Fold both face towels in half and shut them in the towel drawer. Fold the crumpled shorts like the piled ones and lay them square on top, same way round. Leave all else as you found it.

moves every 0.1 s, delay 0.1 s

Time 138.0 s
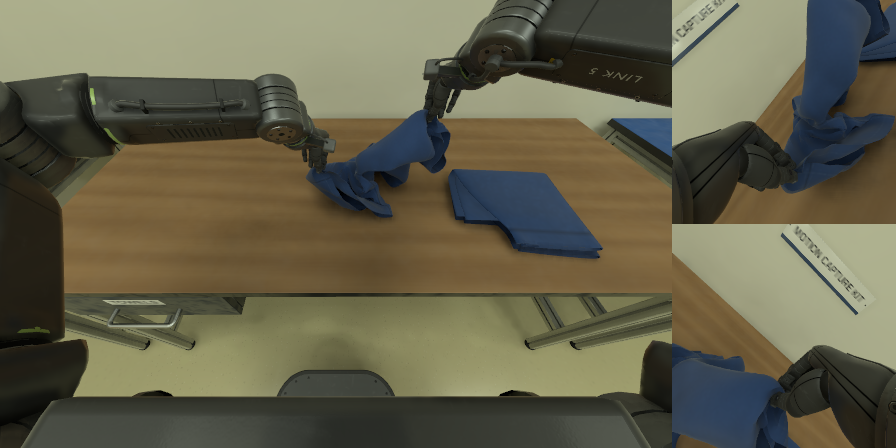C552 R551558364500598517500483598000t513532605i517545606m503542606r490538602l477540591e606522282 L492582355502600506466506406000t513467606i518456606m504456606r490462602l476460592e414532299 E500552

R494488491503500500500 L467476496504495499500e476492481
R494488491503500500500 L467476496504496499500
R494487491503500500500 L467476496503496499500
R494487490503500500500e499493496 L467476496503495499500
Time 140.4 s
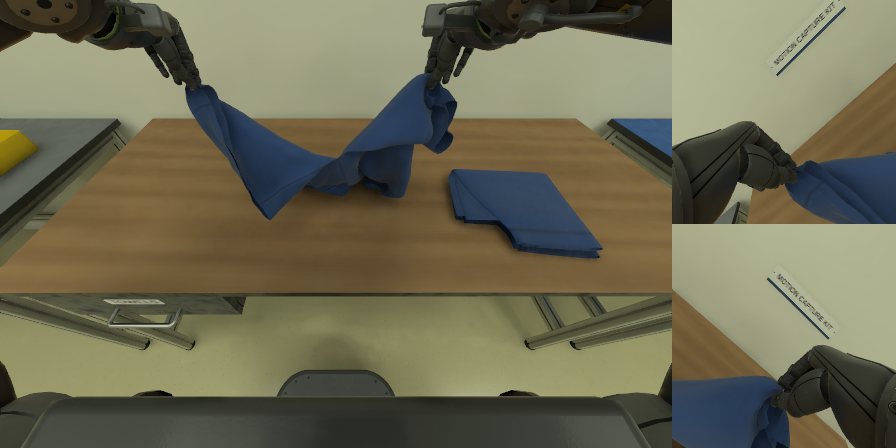C552 R542537351500594535500465594000t513533605i517545606m503542606r490538602l477540591e606513275 L444538352500594533500533406000t513467606i518456606m504456606r490462602l476460592e387527270 E500552

hold
L500499499
hold
hold
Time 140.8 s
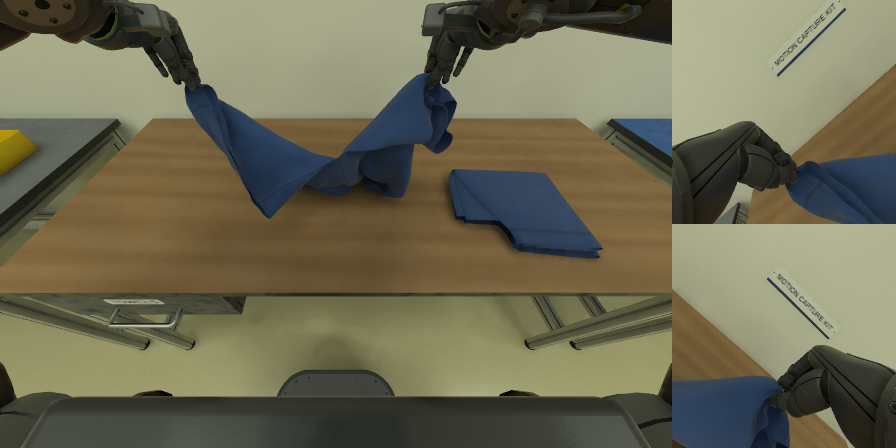C552 R541537352500594535501465594000t513533605i517545606m503542606r490538602l477540591e606513275 L444537352500594534500534406000t513467606i518456606m504456606r490462602l476460592e387527270 E500552

R501497498 L500498499
R500493498e500495501 L500494498e501493500
R500487498e500488501 L500487498e501487500
R500480499e499480501 L501480498e501479500
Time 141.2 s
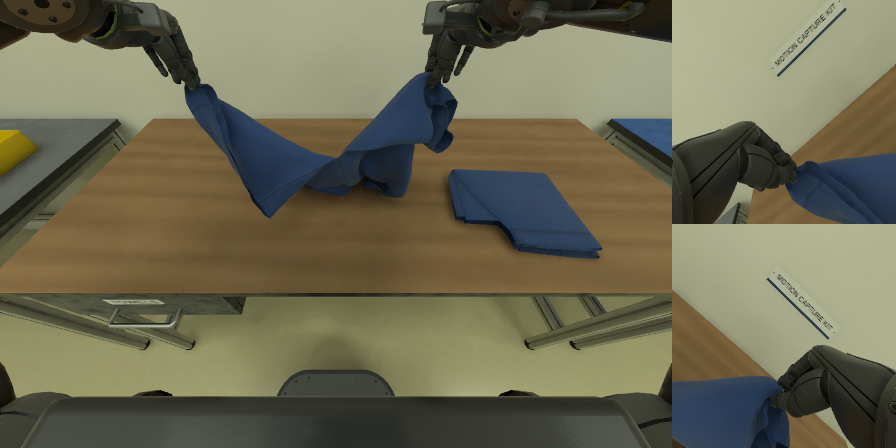C552 R541537351500594534501466594000t513533605i517545606m503542606r490538602l477540591e606513275 L444537352500594534500534406000t513467606i518456606m504456606r490462602l476460592e387527269 E500552

R500474499e499475500 L501473499e501475501
R501467499e498472500 L501467499e502472502
R501467498e499472500 L500468499e502472502
R501469498e499473501 L500470498e501472501
